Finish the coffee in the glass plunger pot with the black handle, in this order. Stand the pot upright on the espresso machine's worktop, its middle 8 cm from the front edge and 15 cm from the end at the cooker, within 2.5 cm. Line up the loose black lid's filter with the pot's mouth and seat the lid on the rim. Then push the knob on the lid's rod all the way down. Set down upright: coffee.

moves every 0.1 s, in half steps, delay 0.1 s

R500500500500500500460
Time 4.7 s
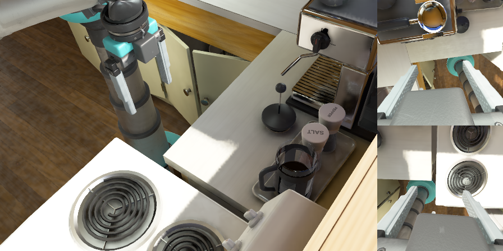C551 R465628367500600500434500425080e398579365 L542604440500600500435500424080e510555499

R512510503497502497500
R528524504492508492500
R548538507486512489500
R561550510483516486500
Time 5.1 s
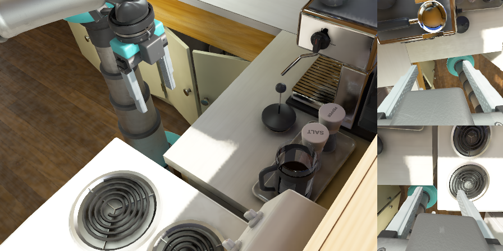C551 R469632368504600495431500428056e399580365 L542604440500600500434500424080e510555499

R571558512479518483500
R571558512480518481500
R572558510480518479500
R572560508480518481500
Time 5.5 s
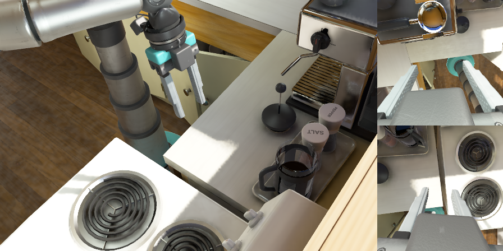C551 R484644370515597480422499438040e408583366 L542604440500600500434500424080e510555499

R570560506480518481500
R569562501478518481500
R563564496478518481500
R558564489480518481500
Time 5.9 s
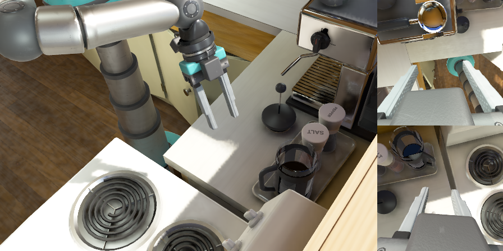C551 R499657371524590462414501449040e421589369 L542604440500600500434500424080e510555499

R545556484483516484500
R529544480487512487500
R516528483492508492500
hold
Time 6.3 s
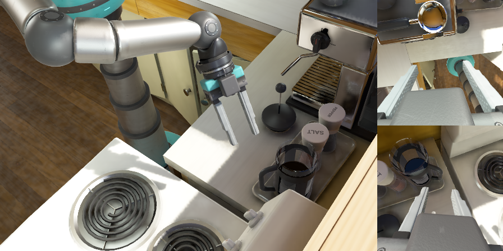C551 R508668368528582450409505458040e431598374 L542604440500600500434500424080e510555499

hold
R500502498500500500483
R506520485
R513542472
